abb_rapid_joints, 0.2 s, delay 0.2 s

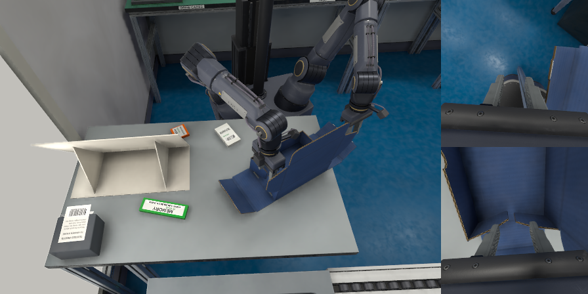R joints 4 27 26 80 -31 79 -79, 510 -175 78, 7 2 -100, 96 26 7, 49. L joints -6 9 6 111 -30 59 41, 413 213 29, 16 5 -99, 26 -97 0, 34. Torso joints 358. Base. Camera 946 -422 891, -58 13 -81, 26 96 -4
T_ROB_R: MoveAbsJ [4.0,27.3,25.5,80.4,-31.1,79.1,-79.1], vmax, fine, tool0;
T_ROB_R: g_MoveTo 48.5;
T_ROB_L: MoveAbsJ [-6.0,8.6,6.2,111.2,-29.7,58.7,40.9], vmax, fine, tool0;
T_ROB_L: g_MoveTo 34.0;
Set_torso [358.3];
Set_base [0.0,0.0,0.0];

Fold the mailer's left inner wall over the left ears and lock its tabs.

T_ROB_R: MoveAbsJ [4.5,27.3,25.2,82.2,-31.3,77.8,-78.8], vmax, fine, tool0;
T_ROB_R: g_MoveTo 49.8;
T_ROB_L: MoveAbsJ [-5.9,9.3,6.0,112.3,-30.3,57.1,41.4], vmax, fine, tool0;
Set_base [0.0,0.1,0.0];
